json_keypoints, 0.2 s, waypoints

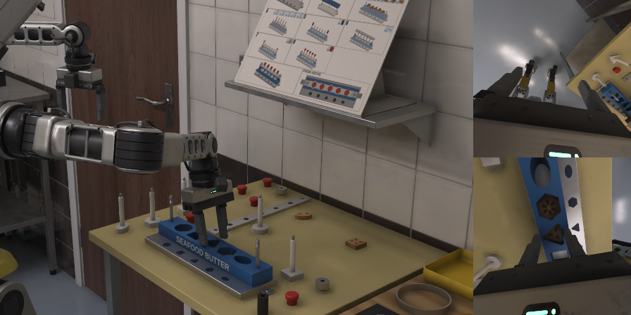R 227 -523 61, -8 -18 -98, -91 42 -1, 46. L 401 -48 248, 0 0 -100, 0 -100 0, 110. Base. Camera -1106 -1205 757, 86 40 -32, 43 -90 0
{"right": {"points": [236.9, -500.9, 178.1, 257.4, -536.7, 60.7, 197.4, -508.8, 60.4]}, "left": {"points": [400.9, -48.1, 368.1, 401.1, -113.2, 248.2, 400.8, 16.8, 248.1]}, "base": [0.0, 0.0, 0.000]}

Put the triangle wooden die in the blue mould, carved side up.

{"right": {"points": [237.3, -501.2, 178.4, 257.4, -536.6, 60.8, 197.2, -509.0, 60.8]}, "base": [-0.3, 0.0, 0.000]}
